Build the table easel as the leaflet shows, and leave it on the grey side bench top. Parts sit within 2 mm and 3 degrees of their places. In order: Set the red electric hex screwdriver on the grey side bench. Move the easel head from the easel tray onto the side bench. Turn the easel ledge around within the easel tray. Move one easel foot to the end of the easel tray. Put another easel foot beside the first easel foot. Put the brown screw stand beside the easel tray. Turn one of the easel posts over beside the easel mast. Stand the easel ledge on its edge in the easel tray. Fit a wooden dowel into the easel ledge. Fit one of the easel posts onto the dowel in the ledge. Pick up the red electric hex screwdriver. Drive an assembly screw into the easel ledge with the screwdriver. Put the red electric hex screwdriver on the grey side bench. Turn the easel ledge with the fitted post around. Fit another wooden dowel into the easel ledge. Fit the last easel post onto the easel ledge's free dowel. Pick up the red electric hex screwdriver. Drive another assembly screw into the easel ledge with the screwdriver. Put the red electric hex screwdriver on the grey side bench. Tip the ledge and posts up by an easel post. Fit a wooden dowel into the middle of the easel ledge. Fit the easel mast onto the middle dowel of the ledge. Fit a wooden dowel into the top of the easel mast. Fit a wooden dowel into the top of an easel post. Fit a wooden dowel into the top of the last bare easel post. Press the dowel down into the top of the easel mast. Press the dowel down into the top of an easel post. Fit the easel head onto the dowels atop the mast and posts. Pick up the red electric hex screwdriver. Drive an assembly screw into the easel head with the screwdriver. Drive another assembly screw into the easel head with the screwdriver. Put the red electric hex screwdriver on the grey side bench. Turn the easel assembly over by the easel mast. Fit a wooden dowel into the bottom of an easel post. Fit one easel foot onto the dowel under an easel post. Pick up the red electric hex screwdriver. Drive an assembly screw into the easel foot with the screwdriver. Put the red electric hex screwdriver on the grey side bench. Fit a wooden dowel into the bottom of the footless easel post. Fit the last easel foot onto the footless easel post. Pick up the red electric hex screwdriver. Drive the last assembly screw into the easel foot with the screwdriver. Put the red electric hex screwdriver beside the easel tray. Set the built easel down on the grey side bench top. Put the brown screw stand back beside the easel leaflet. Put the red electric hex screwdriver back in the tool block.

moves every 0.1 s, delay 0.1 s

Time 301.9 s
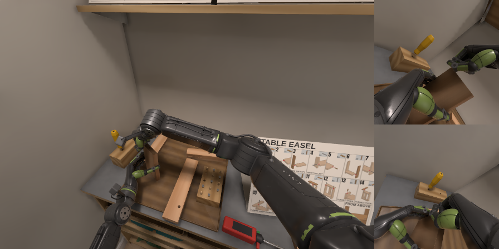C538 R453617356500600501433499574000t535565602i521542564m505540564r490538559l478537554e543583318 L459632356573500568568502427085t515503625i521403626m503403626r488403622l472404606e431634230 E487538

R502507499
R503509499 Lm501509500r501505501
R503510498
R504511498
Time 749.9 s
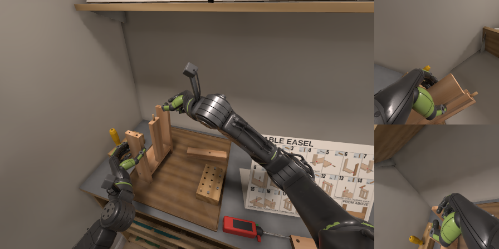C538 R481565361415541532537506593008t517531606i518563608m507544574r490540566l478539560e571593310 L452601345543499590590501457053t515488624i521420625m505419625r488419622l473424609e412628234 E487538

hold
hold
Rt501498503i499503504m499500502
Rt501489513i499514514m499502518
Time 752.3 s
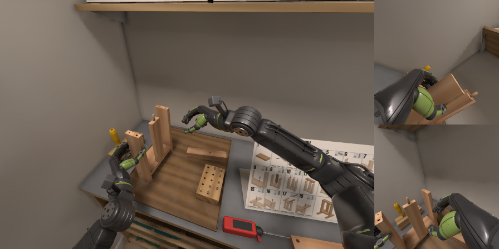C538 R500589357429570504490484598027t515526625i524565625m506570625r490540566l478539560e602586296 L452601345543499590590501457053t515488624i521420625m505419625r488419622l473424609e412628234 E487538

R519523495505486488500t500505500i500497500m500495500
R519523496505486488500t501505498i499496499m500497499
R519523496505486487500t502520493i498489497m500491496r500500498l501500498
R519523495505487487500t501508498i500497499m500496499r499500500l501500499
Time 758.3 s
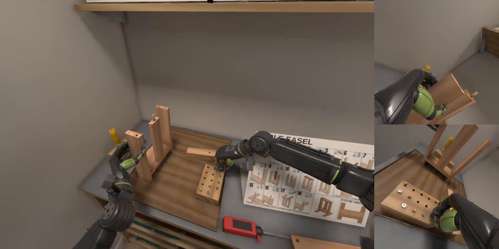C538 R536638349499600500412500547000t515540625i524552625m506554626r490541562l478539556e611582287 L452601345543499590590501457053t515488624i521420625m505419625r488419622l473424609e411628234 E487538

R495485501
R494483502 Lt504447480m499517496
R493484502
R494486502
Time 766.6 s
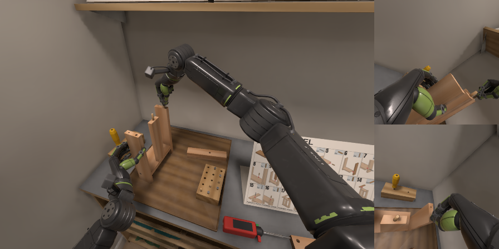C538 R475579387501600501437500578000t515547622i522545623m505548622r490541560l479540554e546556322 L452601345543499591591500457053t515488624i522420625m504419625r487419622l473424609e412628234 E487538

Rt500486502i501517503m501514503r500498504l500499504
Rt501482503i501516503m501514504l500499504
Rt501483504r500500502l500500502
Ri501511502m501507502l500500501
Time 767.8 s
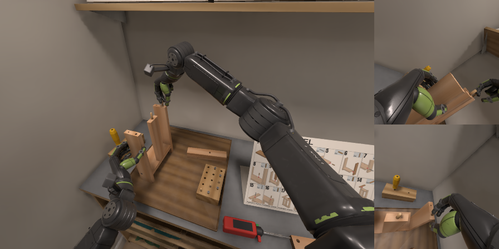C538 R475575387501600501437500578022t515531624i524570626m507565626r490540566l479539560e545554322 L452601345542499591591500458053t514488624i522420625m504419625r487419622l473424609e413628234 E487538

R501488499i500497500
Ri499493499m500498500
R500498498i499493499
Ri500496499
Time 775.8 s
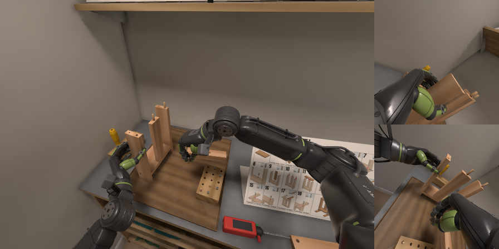C538 R496605339500600500414500551000t515540625i524554625m506552625r490541562l479540556e587580309 L452601345543499590590501457053t515488624i522420625m504419625r488419622l473424609e412628234 E487538

R457467503500503500500
R457467503500503500500
R457467503501502500500
R457467503501502500500e455476514
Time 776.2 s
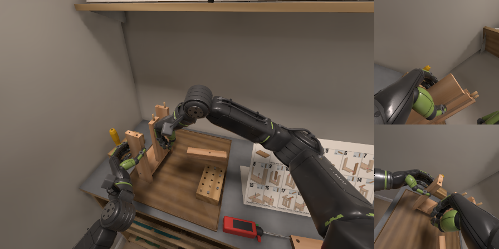C538 R477591341501600500416501555000t515540625i524554625m506552625r490541562l479540556e567573319 L452601345543499590590501457053t515488624i522420625m504419625r488419622l473424609e412628234 E487538

R460468503501503500500e457474510 Lt505447480i498531492
R464471502
R470476502501502500500
R478482501
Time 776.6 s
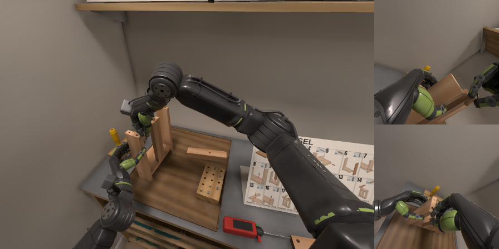C538 R461579342502600501418501557000t515540625i524554625m506552625r490541562l479540556e550563322 L452601345543499590590501457053t515488624i520420625m504419625r488419622l473424609e412628234 E487538

R485487500500501501500
R491491500500501501500
R495494500
hold
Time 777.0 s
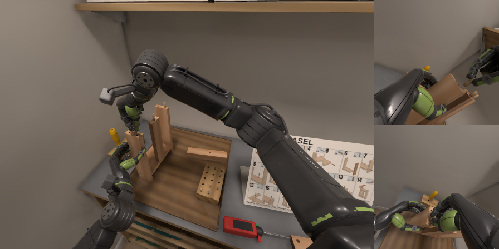C538 R456575343501600500419501558000t515540625i524554625m506552625r490541562l479540556e544560322 L452601345543499590590501457053t515488624i520420625m504419625r488419622l473424609e412628234 E487538

hold
hold
hold
hold
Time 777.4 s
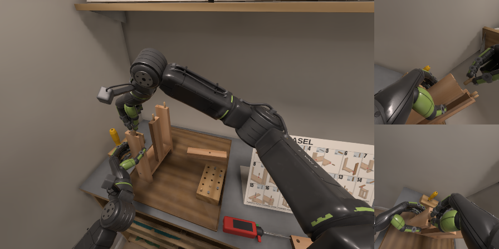C538 R456575343501600501419500558000t515540625i524554625m506552625r490541562l479540556e544560322 L452601345543499590590501457053t515488624i520420625m504419625r488419622l473424609e412628234 E487538

hold
hold
R502499499
hold
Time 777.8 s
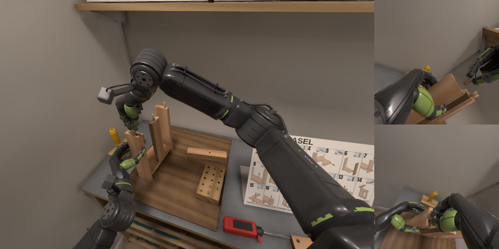C538 R456575343501600501419500558000t515540625i524554625m506552625r490541562l479540556e544560322 L452601345543499590590501457053t515488624i520420625m504419625r488419622l473424609e412628234 E487538

hold
hold
R501502500
R502504500
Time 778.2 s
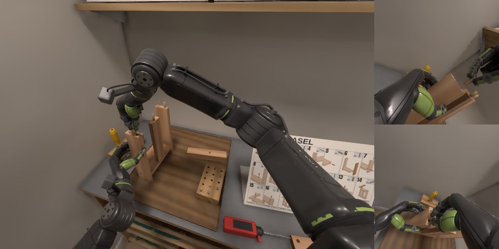C538 R456576343501600501419500558000t515540625i524554625m506552625r490541562l479540556e544560322 L452601345543499590590501457053t515488624i520420625m504419625r488419622l473424609e412628234 E487538

R502503500
R501502499
R501501499
hold
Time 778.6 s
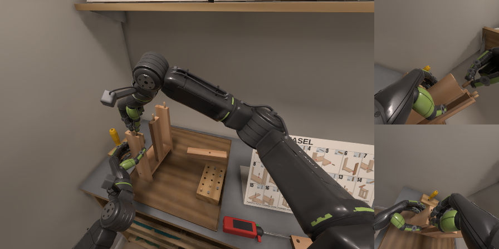C538 R456577343501600501419500558000t515540625i524554625m506552625r490541562l479540556e545561322 L452601345543499590590501457053t515488624i520420625m504419625r488419622l473424609e412628234 E487538

hold
hold
hold
hold
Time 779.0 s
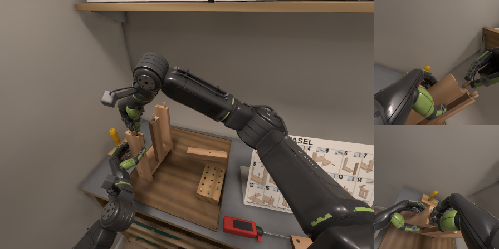C538 R456577343501600501419500558000t515540625i524554625m506552625r490541562l479540556e545561322 L452601345543499590590501457053t515488624i520420625m504419625r488419622l473424609e412628234 E487538

R500499499500501500500
R500500499
R500501499
R500501498
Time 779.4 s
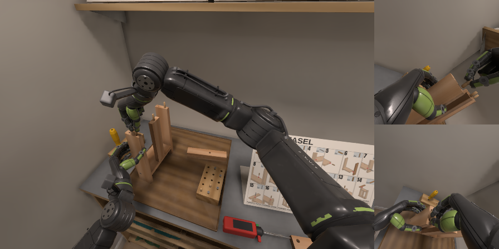C538 R456578343501600501419500559000t515540625i524554625m506552625r490541562l479540556e545562322 L452601345543499590590501457053t515488624i520420625m504419625r488419622l473424609e412628234 E487538

R500501498
R500502499
R501502499
R501501499
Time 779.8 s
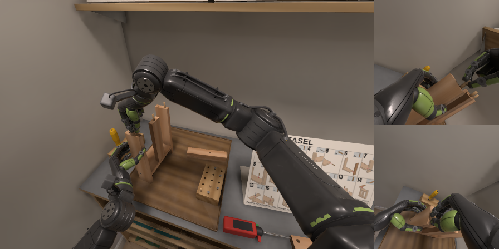C538 R456579343501600501419500559000t515540625i524554625m506552625r490541562l479540556e545562322 L452601345543499590590501457053t515488624i520420625m504419625r488419622l473424609e412628234 E487538

R501501499
R500499499 L501499499500500500500
Lt504447480
hold
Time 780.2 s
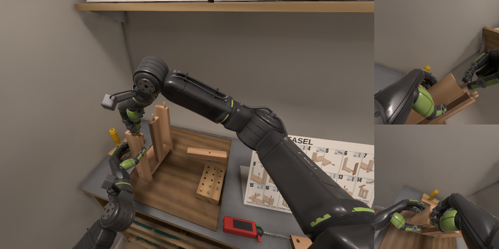C538 R456579343501600501419500559000t515540625i524553625m506552625r490541562l479540556e545562322 L452601345543499590590501457053t515488624i520420625m504419625r488419622l473424609e412628234 E487538

hold
hold
hold
hold
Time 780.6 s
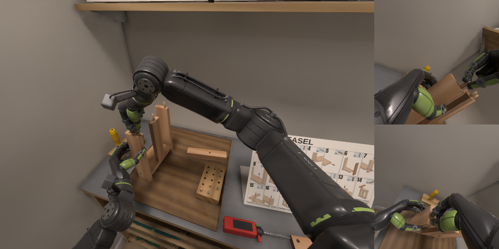C538 R456579343501600501419500559000t515540625i524553625m506552625r490541562l479540556e545562322 L452601345543499590590501457053t515488624i520420625m504419625r488419622l473424609e412628234 E487538

hold
hold
hold
hold
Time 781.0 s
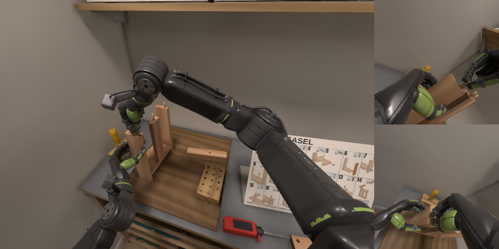C538 R456579343501600501419500559000t515540625i524553625m506552625r490541562l479540556e545562322 L452601345543499590590501457053t515488624i520420625m504419625r488419622l473424609e412628234 E487538

hold
hold
hold
Rt501510496i499495498m500496498
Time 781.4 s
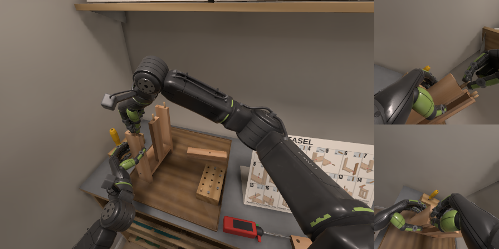C538 R456579343501600501419500559000t515540625i524553625m506552625r490541562l479540556e545562322 L452601345543499590590501457053t515488624i520420625m504419625r488419622l473424609e412628234 E487538

R500500498t503529486i497486494m499487493l500500499
Rt507546470i494477488m497479486r500500498l500500498
Rt510548462i493477486m499479484
Rt507532477i496488493m500489491r501500500l501500500 Lt502449480r501509498
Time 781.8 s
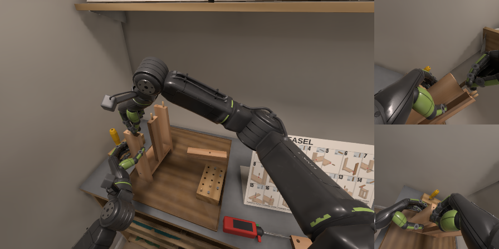C538 R456579343501600500419501559000t514553620i523546622m505539618r490541560l478540555e545563322 L451601345543499590590501457053t517486625i520418625m504418625r488419622l473424609e412628234 E487538

Rt503501497i500503499m501511503r500500502l500500502
Rt500477506i501516503m501522508l500500503
Rt500476506i501516503m501523508r500500502l500500503
Rm501521509r500500502
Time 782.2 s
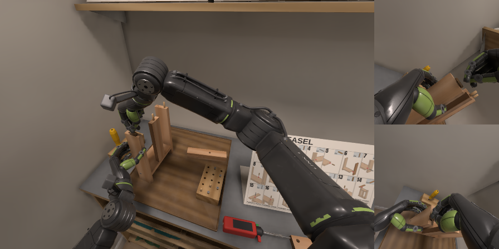C538 R456579343501600501419500559000t515553617i524553623m505544616r490541562l478540557e545563322 L452601345543499590590501457053t515487624i520419625m504419625r488419622l473424609e412628234 E487538

R501499499r500500502
Rr500500502l500500501
R501498499r500500502
R501494499l501499501
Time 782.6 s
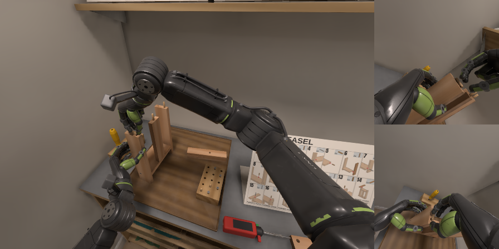C538 R456579343501600501419500559017t515531624i524563625m506563625r490541565l478540559e545563322 L452601345543499590590501457053t515487624i520419625m504419625r488419622l473424609e412628234 E487538

R501490499
R501485499
R501483499
R500488499
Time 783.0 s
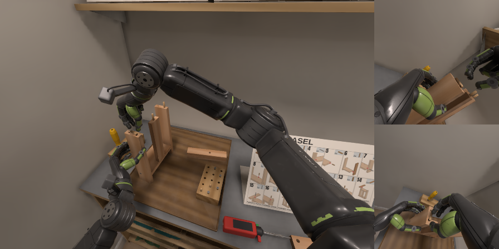C538 R456574343501600501419500559017t515531624i524563625m506563625r490541566l479539559e544559322 L452601345543499590590501457053t515487624i520419625m504419625r488419622l473424609e412628234 E487538

R500495499 Lt501448480i500532492r500508499
hold
hold
Ri500501500
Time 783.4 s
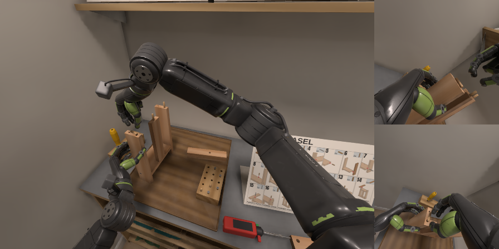C538 R456573343501600501419500559017t515531624i524563625m506563625r490541566l479539559e544559322 L452601345543499590590501457053t515487624i521419625m504419625r487419622l473424609e412628234 E487538

Rt512505500i501511502m500504502r500499501
Rt536520493i502535500m501523505r500499516l500499503
Rt547538479i502557488m500552501r497519544l497505526
Rt536551464i501559475m498575480r493569548l488537544
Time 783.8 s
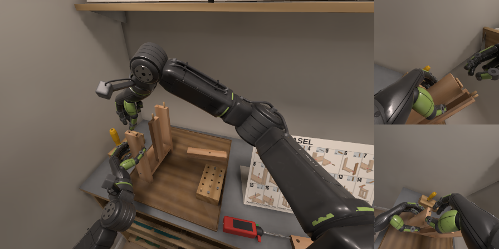C538 R456573343501600501419500559031t552550617i526600625m507591631r490541588l482540569e544559322 L452601345543499590590501457053t515487624i521419625m504419625r487419622l473424609e412628234 E487538

Rt504554457i500539477m498556478r493600514l476572526
Rr496576489l482572499
Rt491514488m499506495l495539487
Rt498500501i499486510m499494504r500505495l500511492
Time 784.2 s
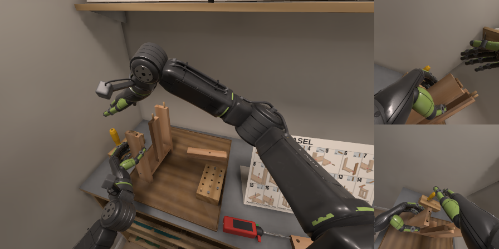C538 R456573343501600501419500559026t559602576i526639602m505646609r483639604l458616593e544559322 L452601345543499590590501457053t515487624i521419625m504419625r487419622l473424609e412628234 E487538

Rt502489511i497436515m500457518r501477513l501497502
Rt495479519i495408483m501409499r505425511l508461513
Rt482472520i495428451m501408453r507404472l517426493
Rt478475516i498472451m500447439r505433440l517432461
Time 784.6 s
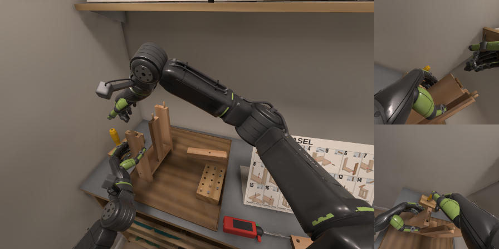C538 R456573343501600501419500559000t552581596i521544589m505552605r488560611l460567603e544559322 L452601345543499590590501457053t515487624i521419625m504419625r487419622l473424609e412628234 E487538

Rt484486507r503476452l519469455
Rt493496500i500501493l504496472
Rt498498499i500500497m500500496r500500497l500500492
Rt499498500r500501495l500501495
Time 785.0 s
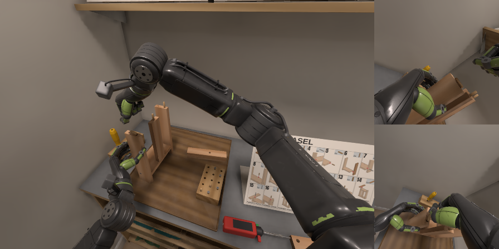C538 R456573343501600501419500559000t536568601i521542564m505540565r490536563l478537557e544559322 L452601345543499590590501457053t515487624i521419625m504419625r487419622l473424609e412628234 E487538

hold
Rr500500498
R500502498499503502500t499499500r500501500
R499507496497509504500
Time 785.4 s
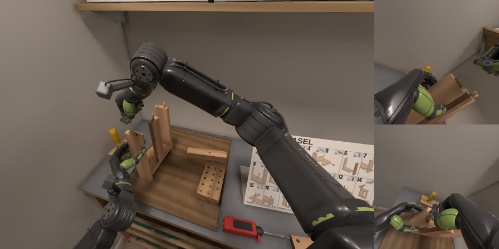C538 R456573343500600500420500561000t535566602i521542563m505540564r490537559l478538554e544559322 L452601345543499590590501457053t515487624i521419625m504419625r487419622l473424609e412628234 E487538

R499512494495513506500
R499514493494515507500
R499516493494514506500
R499516494495511504500
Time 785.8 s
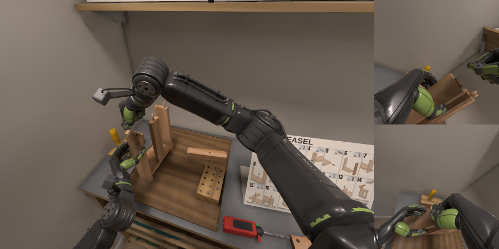C538 R455579340490599492435499576000t535565602i521542563m505540564r490538559l478538554e545566322 L452601345543499590590501457053t515487624i521419625m504419625r487419622l473424609e412628234 E487538

R499513496497507502500
R500509498499503501500
R501505499
hold
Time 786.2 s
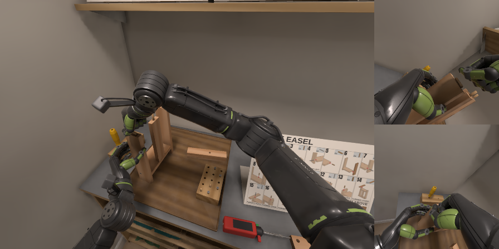C538 R454584340487599491440500580000t535565602i521542563m505540564r490538559l478538554e546569321 L452601345543499590590501457053t515487624i521419625m504419625r487419622l473424609e412628234 E487538

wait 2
R500500499
R500502499
R501503498
R501504498
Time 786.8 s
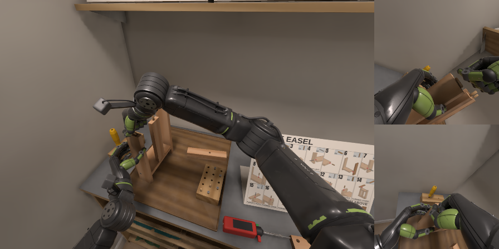C538 R454585340487599491440500580000t535565602i521542563m505540564r490538559l478538554e546570321 L452601345543499590590501457053t515487624i521419625m504419625r487419622l473424609e412628234 E487538

R501504499
R501504499
R501504498
R501504498
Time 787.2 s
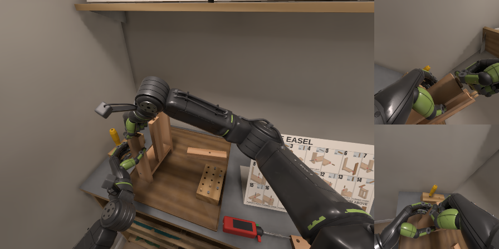C538 R454587339487599491440500580000t535565602i521542563m505540564r490538559l478538554e547571321 L452601345543499590590501457053t515487624i521419625m504419625r487419622l473424609e412628234 E487538

R501504498
R501504499
R501503499
R501505498
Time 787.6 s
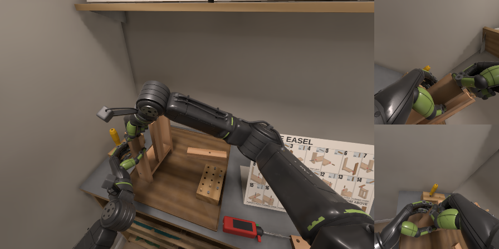C538 R455589339487599491440499580000t535565602i521542563m505540564r490538559l478538554e547572321 L452601345543499590590501457053t515487624i521419625m504419625r487419622l473424609e412628234 E487538

R501507498
R501508498
R501510498
R501512498m501501501
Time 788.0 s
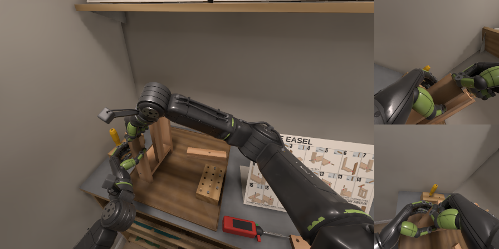C538 R455589339486599492440498580000t535565602i521542563m505540563r490538559l478538554e547573321 L452601345543499590590501457053t514487624i521419625m504419625r487419622l473424609e412628235 E487538

R501514498
R501517498
R501519497
R502521497
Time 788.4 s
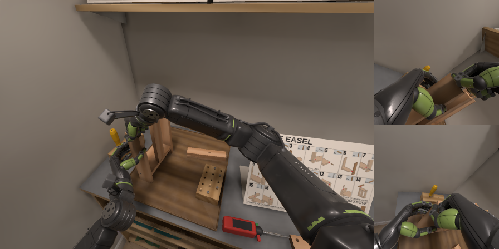C538 R454589340485599494440496580000t535565602i521542563m506540563r490538559l478538554e548574321 L452601346543499590590501457053t514487624i521419625m504419625r487418622l473424609e412628235 E487538

R502523497
R502525497
R502527497
R499500501500500500500m500500502 L499500501
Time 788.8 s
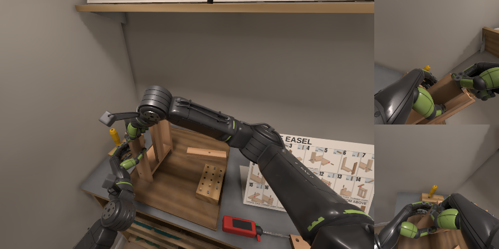C538 R454589340484599495440494580000t535565602i521542563m506540563r490538559l478538554e548574321 L452601346543499590590501457053t514487624i521419625m504419625r487418622l473424609e412628236 E487538

hold
hold
Rm500500499 L501500499
hold
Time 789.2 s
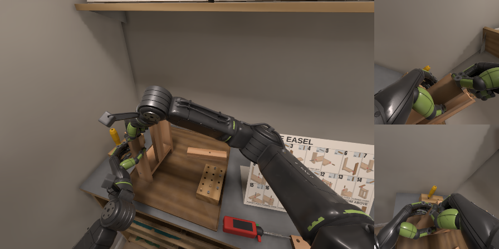C538 R454589340484599496440493580000t535565602i521542563m506540565r490538559l478538554e548574320 L452601345543499590590501457053t514487624i521419625m504419625r487418622l473424609e412628235 E487538

Rm499500499
hold
R501498499
R501489499
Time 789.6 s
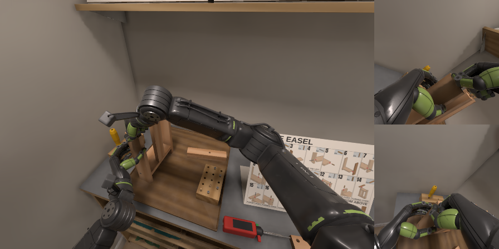C538 R454589340484599495440494580000t535565602i521542563m505540564r490538559l478538554e548574320 L452601345543499590590501457053t514487624i521419625m504419625r487418622l473424609e412628235 E487538

R501479501499501500500
R504474509499503501500
R508476517498506501500
R512485525497510501500
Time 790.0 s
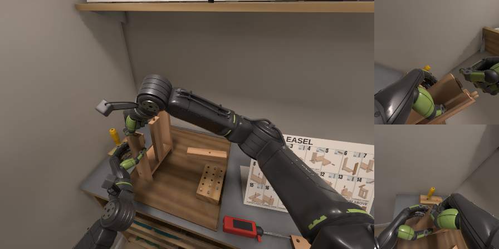C538 R456581342483598494442495582000t535565602i521542563m505540564r490538559l478538554e547569321 L452601345543499590590501457053t514487624i521419625m504419625r487418622l473424609e412628235 E487538

R513492530496511502500
R514495532496512502500
R514497530497511502500
R511500523498509502500
